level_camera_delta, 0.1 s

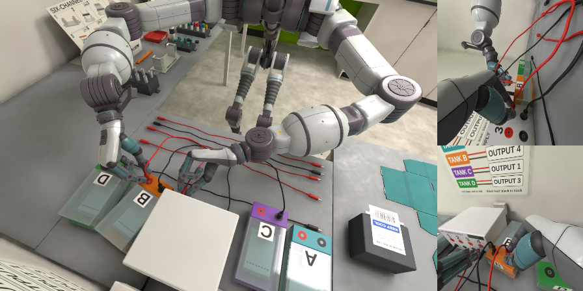R -196 527 303, 55 82 -18, -34 3 -94, 0, tips 22 44 153, 24 71 155, 9 56 79. L -71 556 275, -49 52 -69, 86 42 -29, 0, tips 21 -45 153, 24 -72 154, 9 -56 78. Base. Camera 632, 3 78 62, 100 -4 0

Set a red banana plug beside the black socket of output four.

R499501500t502508498i501492498m500500500 L499500499t502492498i501507498m500500500 B500500500
